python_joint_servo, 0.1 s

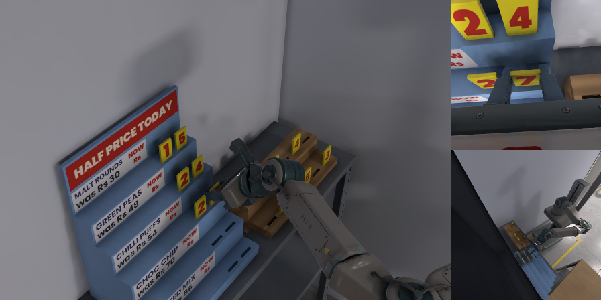R joints -80 85 -95 101 -66 -51 -38, 675 296 182, 77 10 -63, 13 -99 0, 35. Torso joints 534. Camera 1 970 1121, 52 -55 -65, -72 -69 0
arm.servo_j([-1.389, 1.492, -1.652, 1.756, -1.160, -0.882, -0.671])
arm.gripper.move(0.035)
torso.move(0.534)

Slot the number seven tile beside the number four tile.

arm.servo_j([-1.387, 1.487, -1.650, 1.755, -1.162, -0.886, -0.668])
arm.gripper.move(0.050)
